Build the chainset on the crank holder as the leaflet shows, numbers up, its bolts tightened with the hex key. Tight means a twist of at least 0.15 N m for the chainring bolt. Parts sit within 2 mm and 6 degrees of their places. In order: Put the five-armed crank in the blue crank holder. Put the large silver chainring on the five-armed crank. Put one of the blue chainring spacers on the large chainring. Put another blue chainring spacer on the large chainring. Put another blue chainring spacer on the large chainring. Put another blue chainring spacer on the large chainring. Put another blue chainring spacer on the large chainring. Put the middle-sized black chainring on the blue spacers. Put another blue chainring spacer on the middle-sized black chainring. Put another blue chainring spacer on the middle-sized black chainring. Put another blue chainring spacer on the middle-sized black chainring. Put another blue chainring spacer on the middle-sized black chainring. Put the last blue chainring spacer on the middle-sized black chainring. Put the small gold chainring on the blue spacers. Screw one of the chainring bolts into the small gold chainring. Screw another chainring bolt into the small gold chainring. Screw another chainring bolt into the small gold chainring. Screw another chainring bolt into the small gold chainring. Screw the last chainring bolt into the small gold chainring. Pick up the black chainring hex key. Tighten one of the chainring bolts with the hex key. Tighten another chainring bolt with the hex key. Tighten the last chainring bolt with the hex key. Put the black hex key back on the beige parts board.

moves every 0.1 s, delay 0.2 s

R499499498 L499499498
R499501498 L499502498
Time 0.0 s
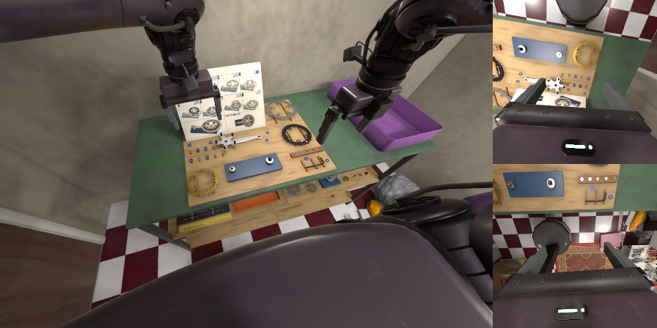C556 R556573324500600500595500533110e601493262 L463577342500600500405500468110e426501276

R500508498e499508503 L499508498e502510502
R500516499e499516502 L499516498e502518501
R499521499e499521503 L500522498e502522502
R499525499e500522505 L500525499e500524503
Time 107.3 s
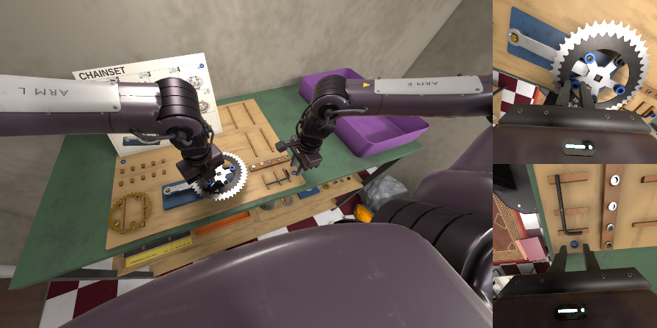C556 R542624330500600500468499595030e605530301 L467611311500600499578501563017e407515277

R500505498 L500495498
L500490498
R499499499 L499488499
L499490499
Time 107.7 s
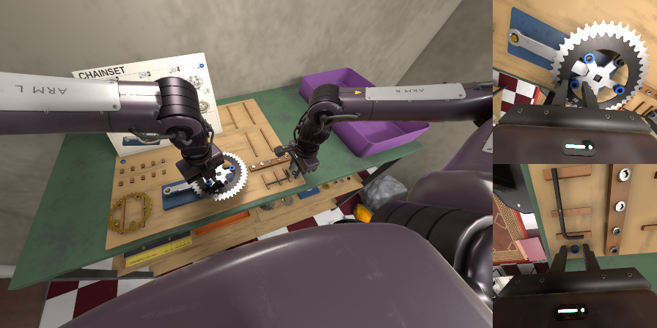C556 R542628330500600500468500595029e604533302 L467610311500600499578501563026e408513276

L499494499
hold
hold
hold
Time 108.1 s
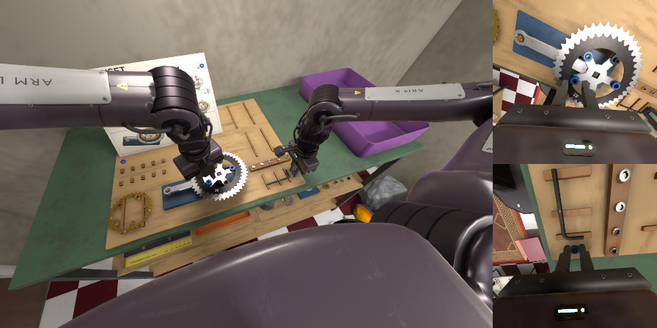C556 R541628330500600500468500595017e604533303 L467607311500600499578501563026e407512275

R500493498 L494499500
R498484498 L486499503501499500500
R489468496500497500500 L471499509501497500500
R477454492500494500500 L455500514500495500500
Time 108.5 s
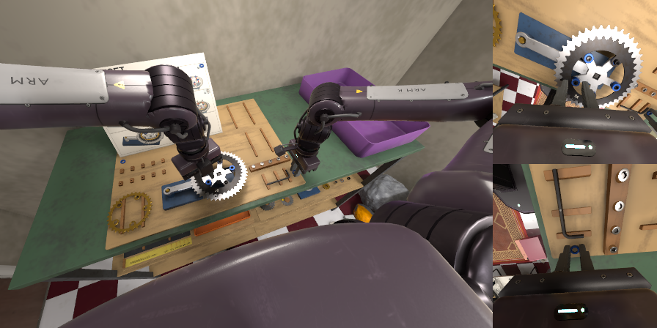C556 R541626330500600500468500595017e604533302 L466606312500600499578501563026e407512275

R460455487500490500500 L445500517500494499500
R447466483500486499500e459465525 L441500519500494499500e480501484
R440481481500484499500e449466528 L440500520500493500500
R439493480499484500500e444477527 L441499520501493501500
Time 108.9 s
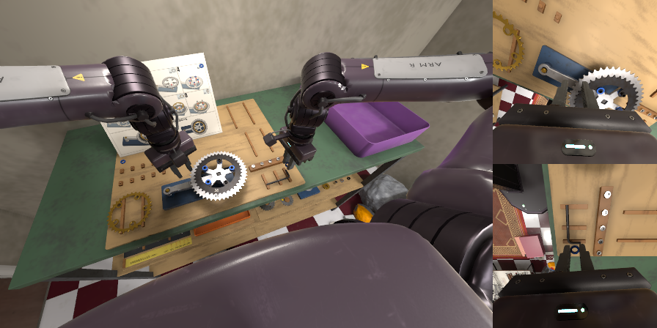C556 R525607325501600501454500589017e594521308 L442607321501600499572500570026e395513267

R439499480499484501500e441485524 L443499519500494501500
R439501480500484501500e438489520 L443499519500494500500
R442503481500484501500e439493515 L442500519501493500500
R447506483500486501500e445498510 L441501519501493501500
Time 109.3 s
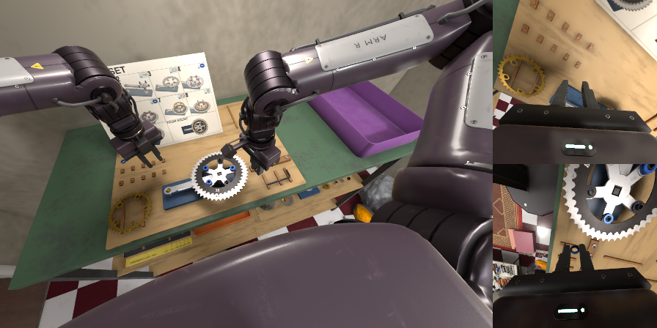C556 R499606317501600500433501574017e568513318 L416607330501600499564500577026e391514263

R463506488500490501500e461501505 L442504519500494501500
R481504493500495501500 L444510519500494500500
R494501497 L450523518501494500500e505529521
L458534515501495501500e506538523
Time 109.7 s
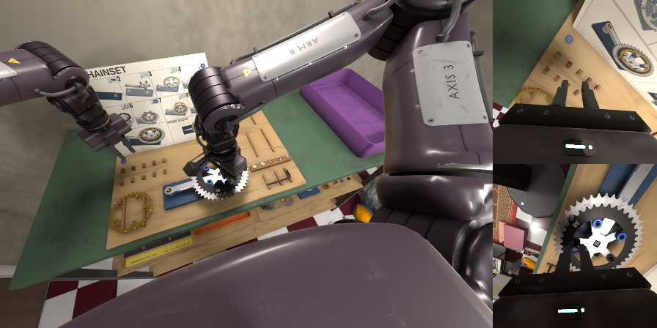C556 R482608312501600500423501563017e551512321 L390610339501600499556500583026e393519266

L474531509e507534519
L490519504501499501500e505521511
L499508500e503511506
hold
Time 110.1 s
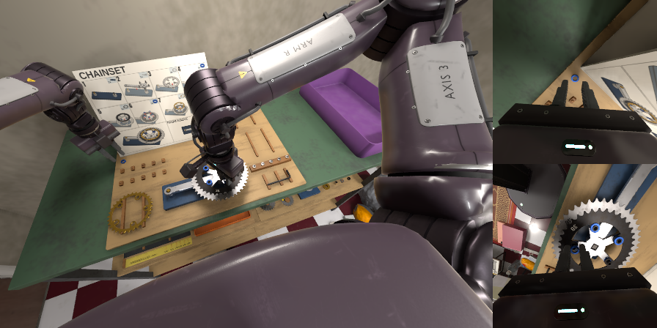C556 R482608311500600500423500563017e550512321 L377622344501600500552500585026e394531272

hold
hold
hold
hold
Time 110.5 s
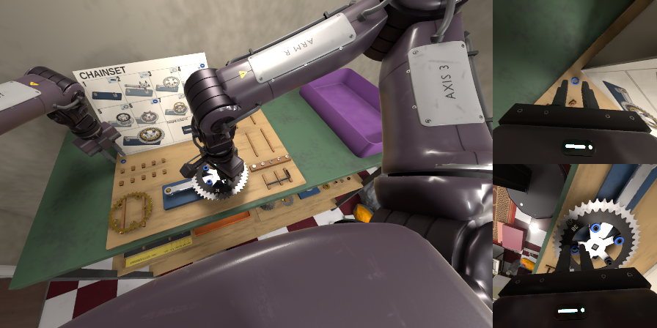C556 R482608312500600500423500563017e550512321 L376622344500600500552500585026e393532272

R502500499 L502499499
R503500500 L503499498
R502500500 L503499498
hold
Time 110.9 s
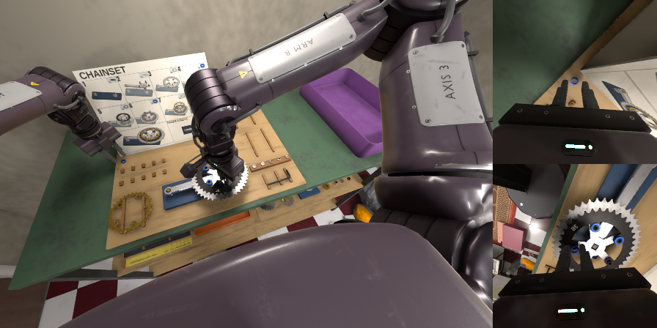C556 R482608312500600500423500563017e550512321 L377623344500600500552499585026e393532272

hold
hold
R501500498
R501501498
R501503498
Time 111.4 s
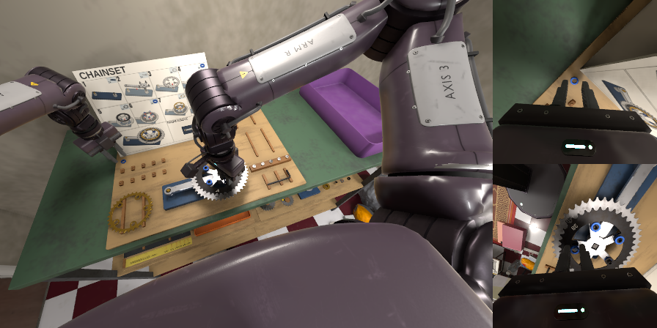C556 R482609312500600500423500563017e551512321 L377623344500600500552499585026e393532272

R501504499
R501505499
R501505499
hold
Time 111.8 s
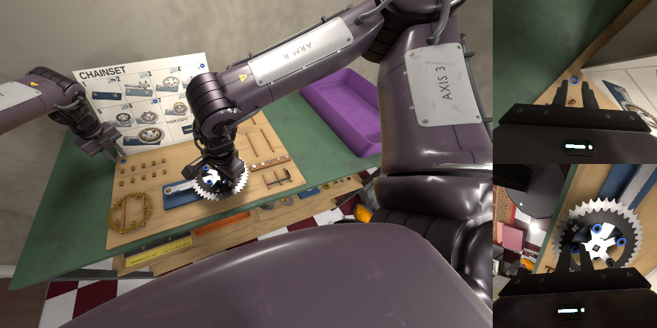C556 R482611312500600500423500563017e550513322 L377623344500600500552499585026e393532272

hold
hold
R501500499500500500510 L502505498500504500504
L502512498499508500500
L502513498499507500500
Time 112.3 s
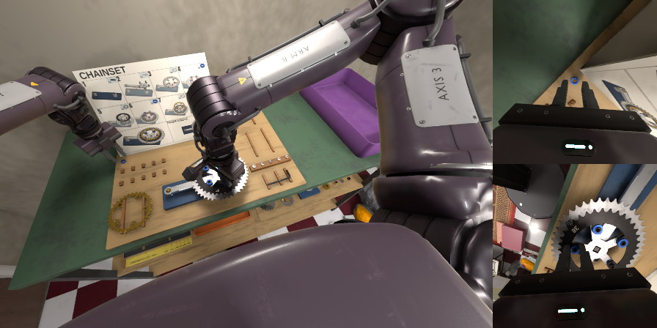C556 R482611311500600500423500563017e550514322 L377623344500600500552499585026e393532272

R501498500 L502510499500503500474
R501495499 L501505498
R501491499
R501489499
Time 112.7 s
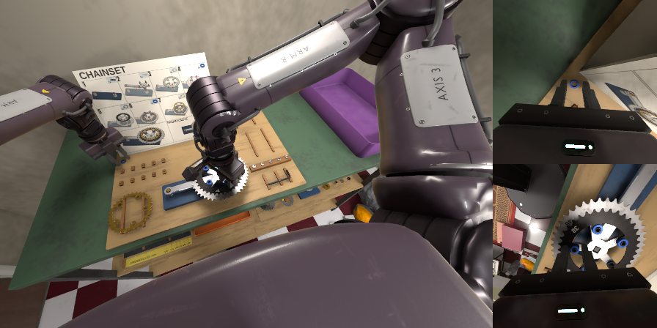C556 R482611311500600500423500563027e550514322 L377628344501600499559500580030e394534273

R501490499 L501499499
R501494499
hold
hold
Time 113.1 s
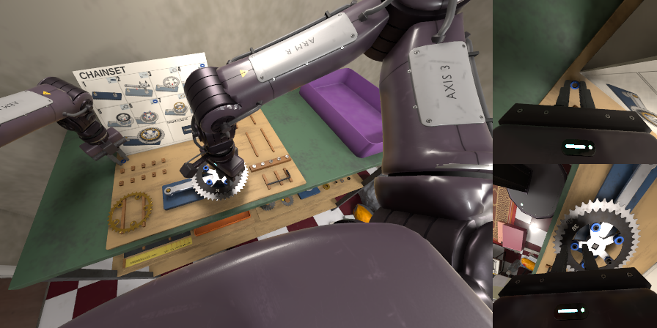C556 R482607311500600500423500563027e551512321 L377628344501600500559500581017e393535273

R506500503500497500497 L501494499
R514500508500492500500 L503486499500499501500
R529499517500484500500e528497496 L511470498500497501500
R543499526500477500500e540496492 L521456496500495500500
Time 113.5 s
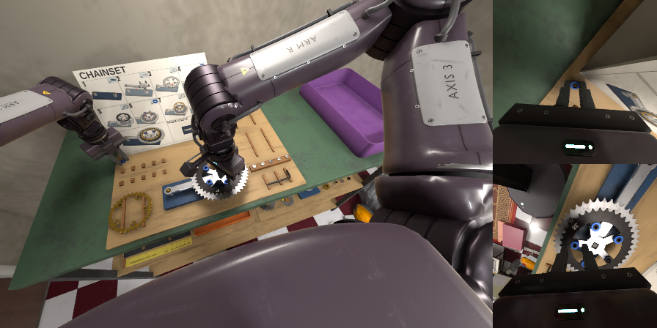C556 R484607313501600500420500560027e554512321 L377627344501600500559500581017e394533273

R552499532500472500500 L538455494500491500500
R555500534500469500500 L552464492500487500500
R555502535500469500500 L558479492499485500500e506486499
R554504535500469500500 L560492492499484499500e512486505
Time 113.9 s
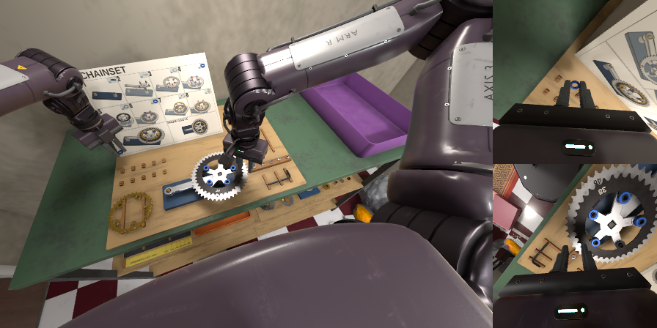C556 R500607323500600500406500533024e569511317 L387612343500600500552500585017e392525269

R551511533500470500500 L561498493500484499500e513491508
R546516529501473500500 L561499492500484500500e515492509
R532511520501481499500e516515496 L560500492500484500500e518495513
R517503511501489499500e507511500 L560499492500484499500e521495514
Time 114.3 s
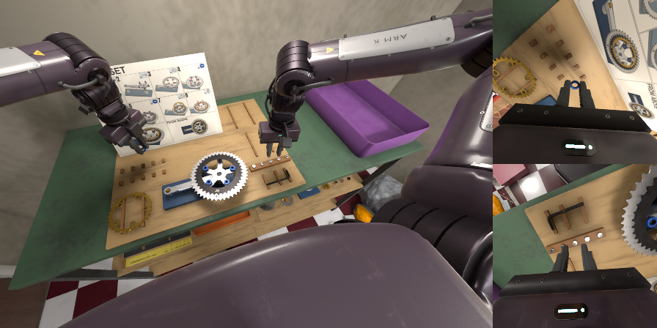C556 R523610339499600499401499486024e587515310 L413606340500600500530500595017e395519269

R506499504 L560499492500484499500e525495516
L559499492500484500500e526499517
L560500491500484500500e530498517
L559500492500485499500e533497516
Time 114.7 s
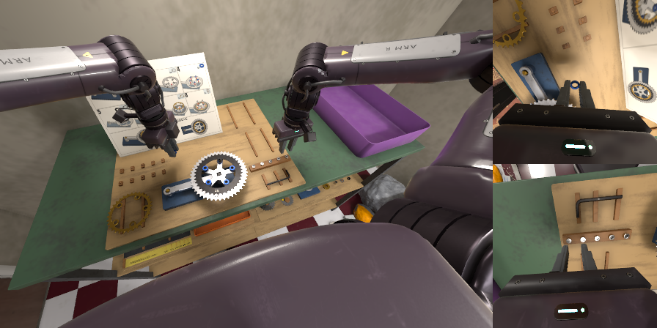C556 R532613345500600500406500467024e593520308 L440606337500600500506500600017e403515274

L554499493500486499500
L546500494500487499500
L530504495500492500500
L514508497500496500500
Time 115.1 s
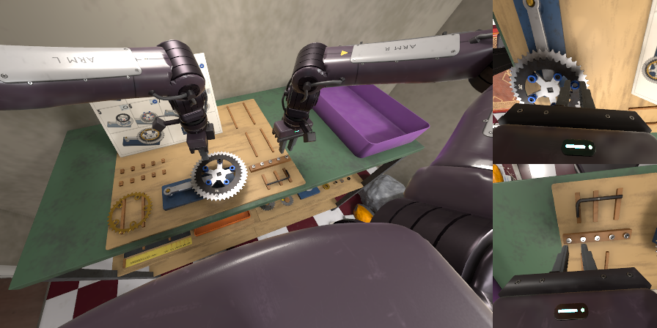C556 R532613345500600500405500467024e592519308 L466606334500600500483500598017e416515281

L504505498
hold
hold
hold
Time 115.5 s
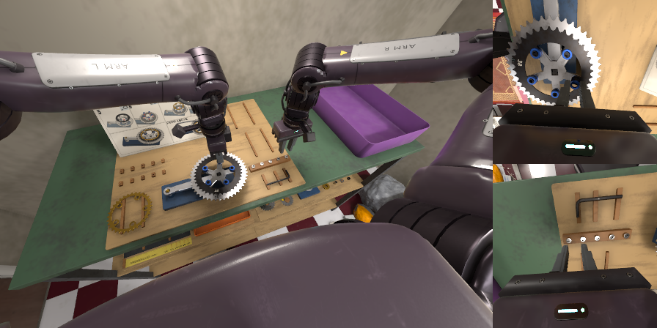C556 R532613345500600500405500467024e592519309 L475608333500600500474500597017e422518284

hold
hold
R499499498 L498500498
R498499498 L497500498
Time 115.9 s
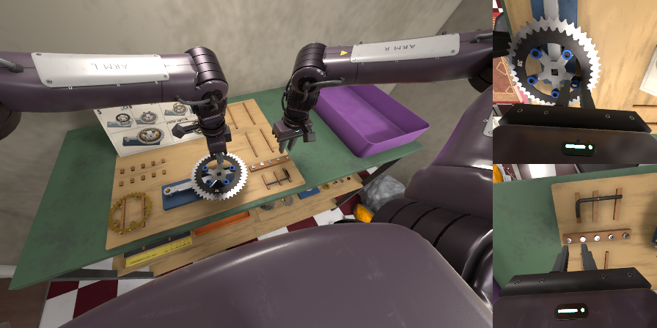C556 R532613345500600500405500467024e592519309 L475608333500600500474500597017e422518284

hold
hold
hold
L500500499
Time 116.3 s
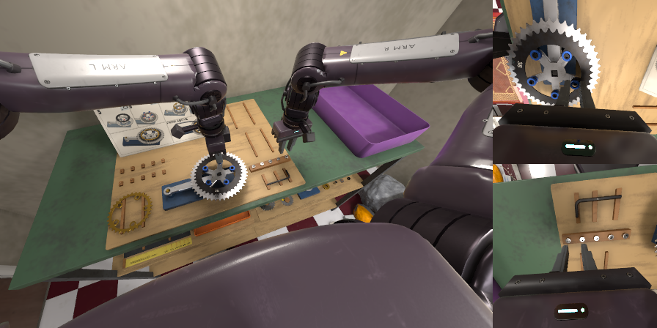C556 R532613345500600500405500467024e592519309 L474608332500600500474500597017e421518284

L500501500
L500502500
L500503499
L499504499
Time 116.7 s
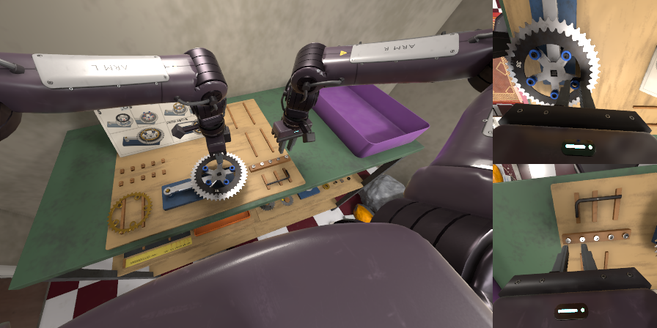C556 R532613345500600500405500467024e592519309 L474609333500600500474500597017e421518284

L499505499
L499504499
hold
hold
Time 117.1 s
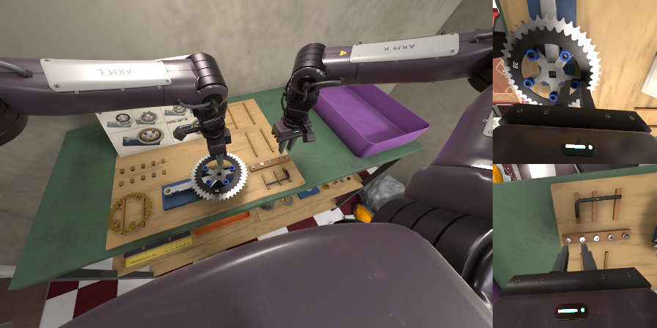C556 R532613345500600500405500467024e592519309 L474611333500600500474500597017e422519285

L500499498500500500510
hold
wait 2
L499499499
L499494499
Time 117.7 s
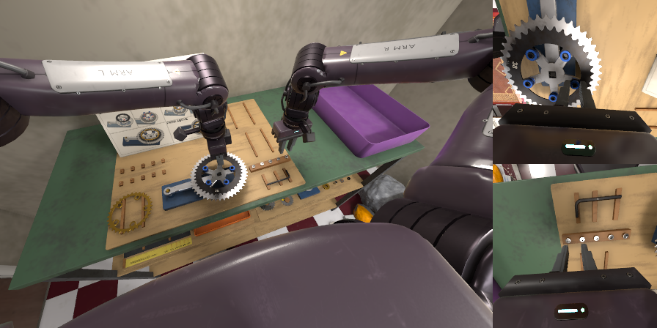C556 R532613345500600500405500467024e592519309 L474611333500600499474500597027e422519285

L499488498
L495486497
L489488495500499500495e495488493
L475493490500497500500e483489488
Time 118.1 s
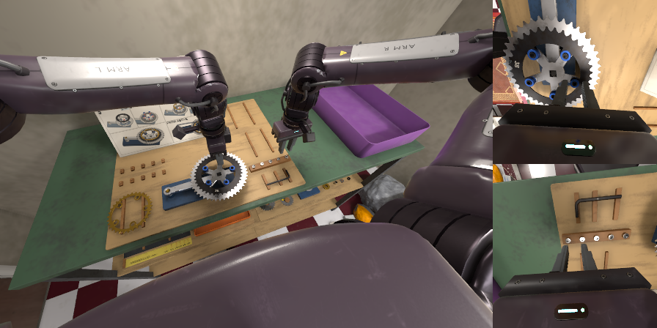C556 R532613345500600500405500467024e592519309 L474609333500600499474501597027e422518284

L459497485500496500500e467494483
L448499482500496500500e459498479
L443500481500495500500e457499474
L442500479500494500500e460500471
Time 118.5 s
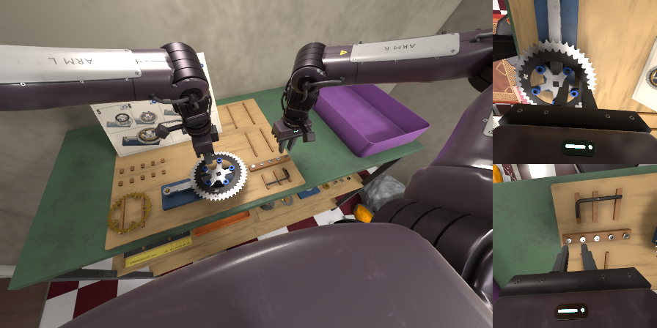C556 R532613345500600500405500467024e592519309 L460606328500600500470500595022e407513276

L443499479500494500500e463501468
L444500479500495500500e466503467
L443500480500495500500e470504467
L442502480500494500500e473506466
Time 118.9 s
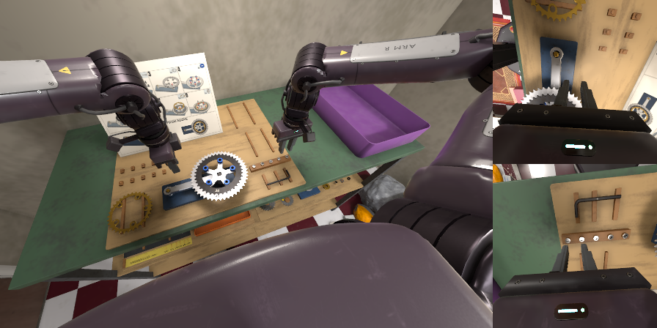C556 R532613345500600500405500467024e593519309 L438606321500600500463500593022e394513265

L443505480500494500500e477509468
L446515481500495501500e480513472
L451524482500496501500e484516479
R500499499 L465520487499497501500
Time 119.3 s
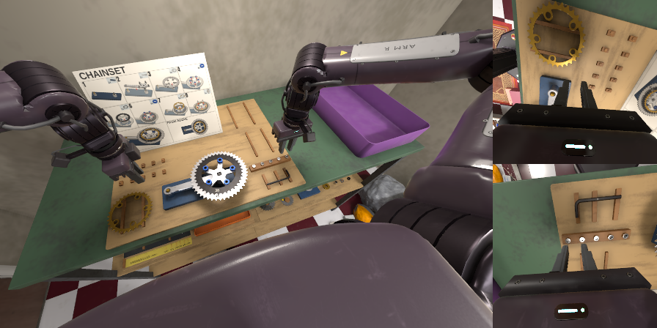C556 R532613345500600500405500467024e593519309 L413607313501600500455500589022e380516248

L481509493500498500500
L493502497
L499500498
hold
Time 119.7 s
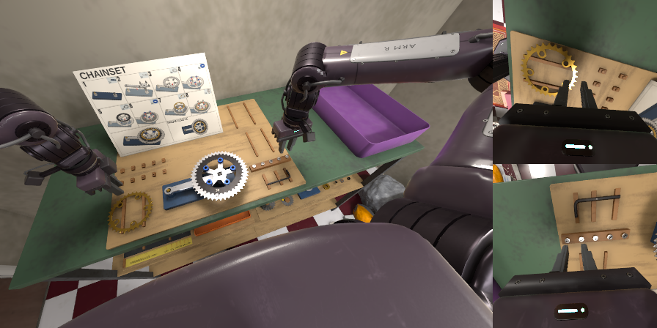C556 R532613345500600500405500468024e593519309 L397615307501600500451501587022e375521240

hold
hold
hold
L501499500
L502499500
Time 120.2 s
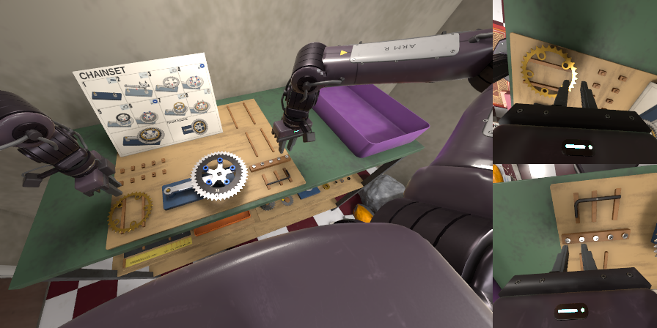C556 R532613345500600500405500467024e593519309 L396615307501600500451500587022e375522240

hold
hold
hold
L501511499500499501500
L501522499
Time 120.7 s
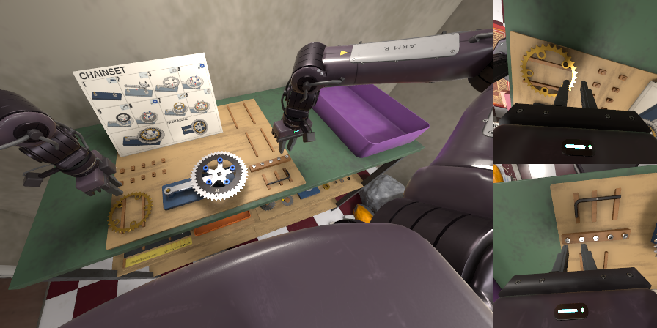C556 R532613345500600500405500467024e593519309 L396615307501600500451500587022e375522240

L500524499
L500520500e498515507
L500514499
L500508498
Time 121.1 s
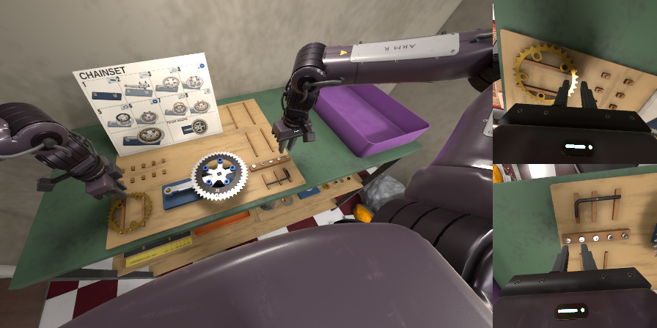C556 R532613345500600500405500467024e593519309 L397623308500600500450500586022e375525243

L501503498
L501501499
hold
L500499499500500500478
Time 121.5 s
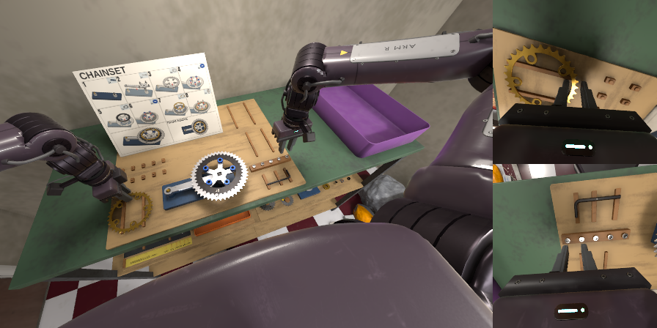C556 R532613345500600500405500467024e593519309 L397627307500600500450500587022e374528243

L500499499
hold
hold
hold
hold
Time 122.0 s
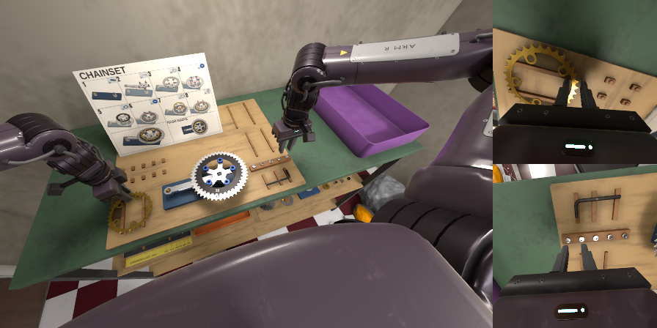C556 R532613345500600500405500467024e593519309 L397628307500600500450500586013e374528244

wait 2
L500493499
L502484500500501500500
L511467502500504500500
L524455505500508500500
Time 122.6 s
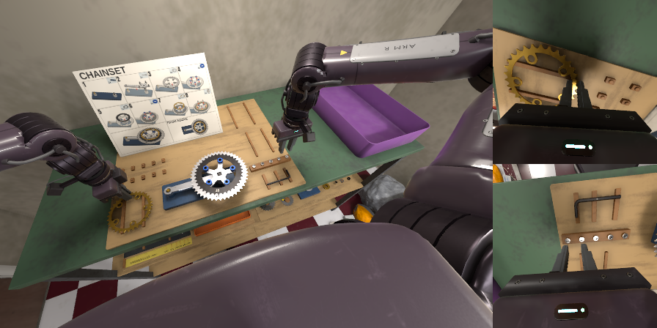C556 R532613345500600500405500467024e593519309 L397626308500600500450500587009e374527243

L541458511500515500500
L554470516499520500500e523478532
L560485519499522500500e529481539
L562495519500523500500
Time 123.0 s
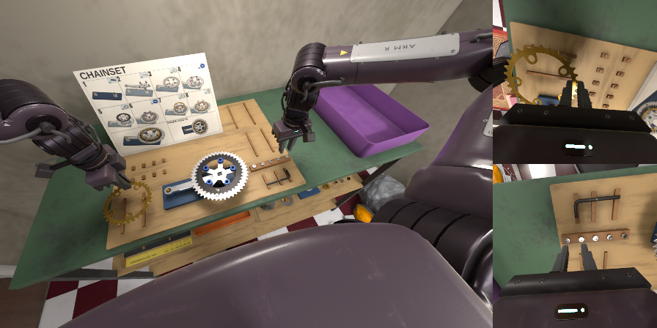C556 R532612345500600500405500467024e593519309 L407610311500600501462499593009e377521246

L561499517500523499500
L561499517500523499500
L561499517500523500500e543495537
L561499517500523500500e547495533
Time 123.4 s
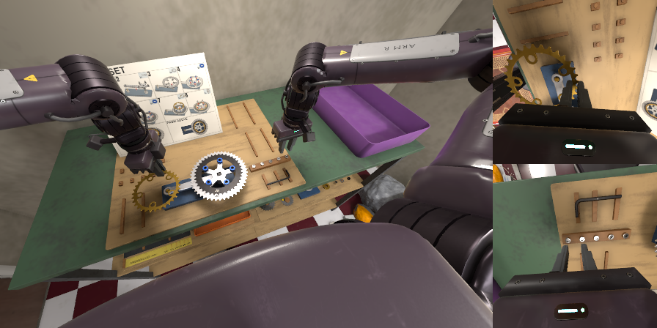C556 R532613345500600500405500467024e592519309 L434606319499600500496500600009e391515263

L560499518501523499500e549498529
L559499517501523499500e551500526
L555499516500521500500e551501521
L547500513500518500500e547503515
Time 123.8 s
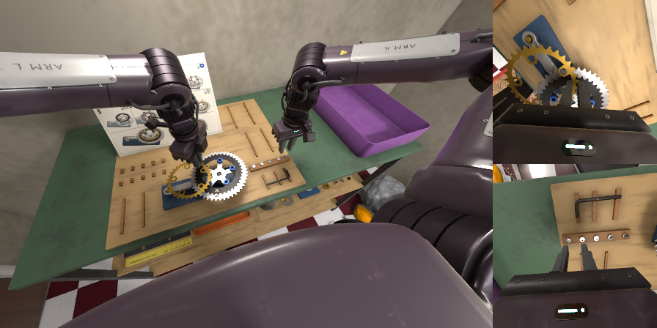C556 R532612345500600500405500468024e592519309 L462606327499600500532501595009e411513277

L530504508501512499500
L513507503501505499500
L502505500
L499501499500500500500
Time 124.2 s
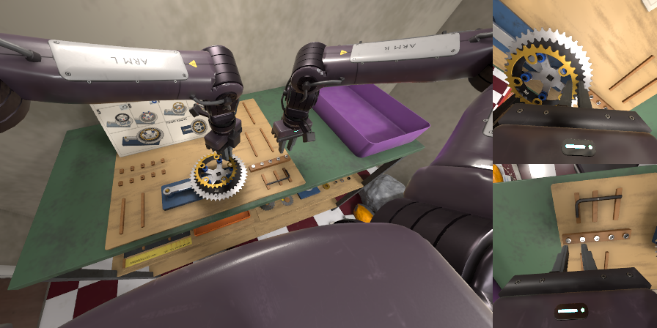C556 R532613345500600500405500468024e592519308 L482607333499600500557500582009e429514284

hold
hold
hold
hold
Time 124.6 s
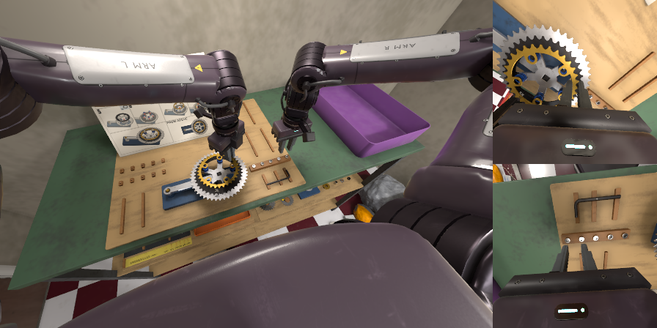C556 R532612345500600500405500467024e592519309 L483609334500600500557500582009e431515285

L498499498
L497499498
L498499498
hold
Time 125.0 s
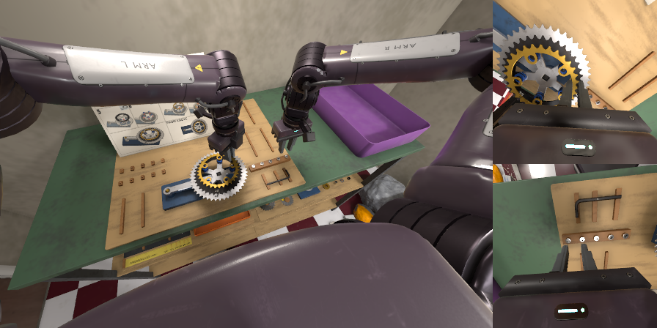C556 R532612345500600500405500468024e592519309 L483609334500600500557500582009e431515285

hold
L499500498
L499502497499500500500
L500503497
L500503498
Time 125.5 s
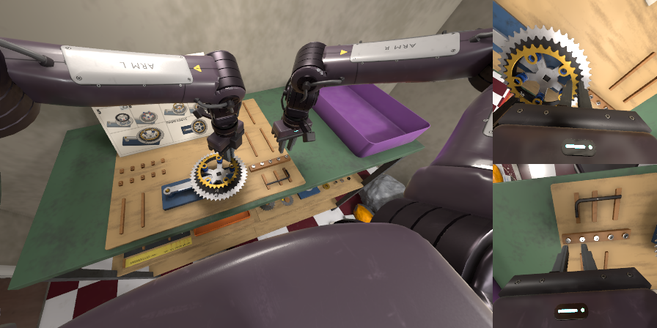C556 R532612345500600500405500467024e592519309 L483609333500600500557500582009e430515285

L499503498
L499503498
hold
hold
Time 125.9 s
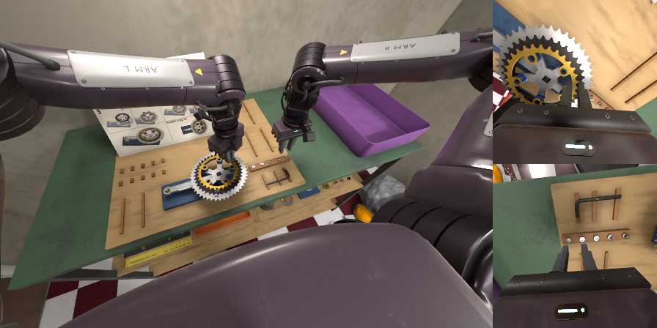C556 R532612345500600500405500467024e592519309 L483611333500600499557501582009e430516285

hold
hold
L500500499500500500510
hold
hold
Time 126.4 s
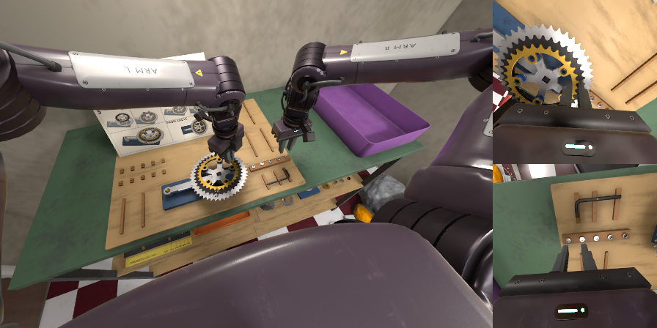C556 R532612345500600500405500467024e592519309 L483611333500600499557501582009e430516285

hold
hold
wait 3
L499495498
L499488498
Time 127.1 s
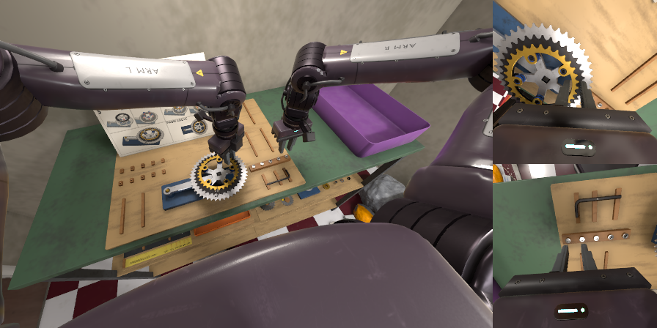C556 R532612345500600500405500467024e592519309 L483611333499600499557501582019e431516285

R497499497 L497483498
R492499495 L492482496500498500500
R479501491 L479486492500493500511
R461504486 L461493487500488500500
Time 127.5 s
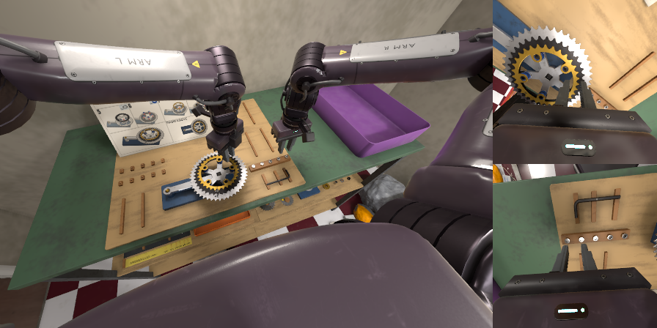C556 R531612344500600500405500467024e592519309 L482606333499600499557501582019e430514284

R450509483 L447498483501484500500e455497483
R447514481 L440500480500481500500e452498478
R458512483 L439500479500480500500e453501475
R476506489 L441500480500480500500e455504471
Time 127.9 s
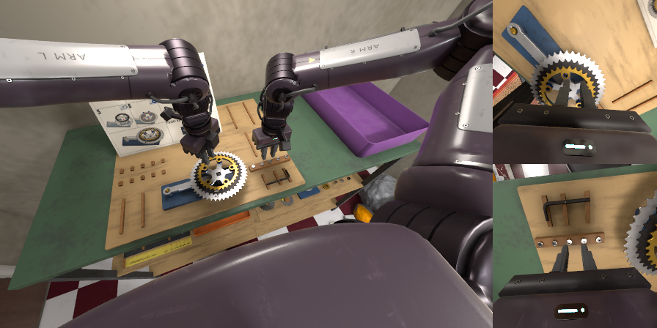C556 R511617337501600500405501467024e576518318 L460604326500600500535500594030e410511276

R490501494 L442499479500481500500e459505468
R497499498 L441498479500481501500e462505465
L440499480500480501500e466507464
L439500480499480500500e471509464
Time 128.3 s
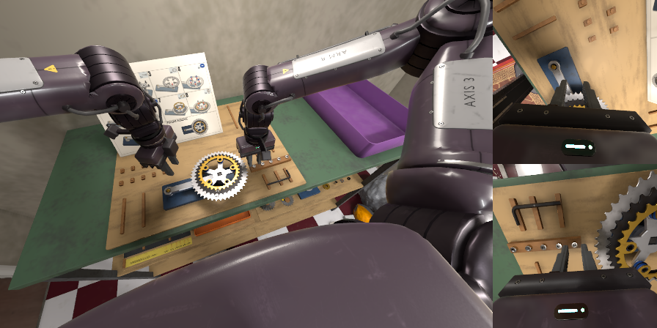C556 R504619335500600500405500468024e570518320 L437604319500600500509500600030e394513265

L441500481499481500500e475509465
L444500482500482500500e480509467
L456499485500486501500
L474499490500491501500
